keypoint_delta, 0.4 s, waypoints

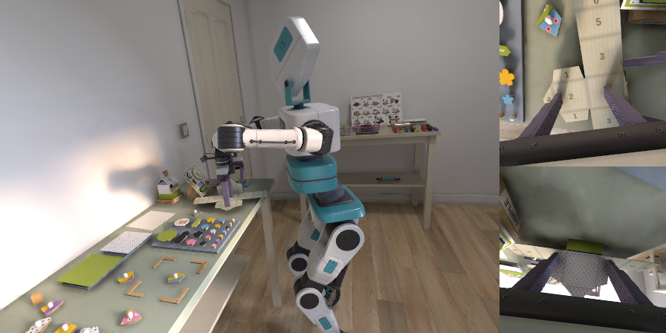R -150 476 1238, -3 65 -76, 100 0 -4, 98. L -155 489 1147, 0 100 0, 5 0 100, 86. Base. Camera 1377, -4 29 96, 99 12 0

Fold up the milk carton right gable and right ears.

R500503492505498499493498499 L500502501501501503500500494
